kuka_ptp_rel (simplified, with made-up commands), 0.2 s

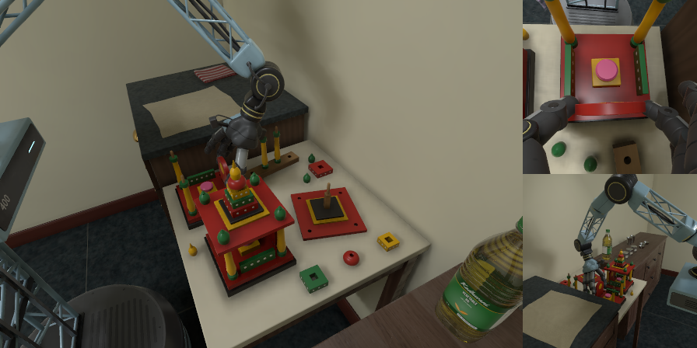R joints -27 54 -31 99 31 68 -110, 606 80 859, -50 6 -86, 2 100 6, 81, tips 0 -53 176, 30 95 176, 0 51 178, -30 95 176. Torso joints 534. Base. Camera 504 -579 1364, 24 74 -63, 93 -36 -7

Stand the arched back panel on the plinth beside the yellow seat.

PTP_REL {A1 -0.32, A2 0.74, A3 -0.48, A4 -0.16, A5 0.76, A6 -0.11, A7 -0.54}
GRIP(66.0)
SET_torso({t1 -1.0})
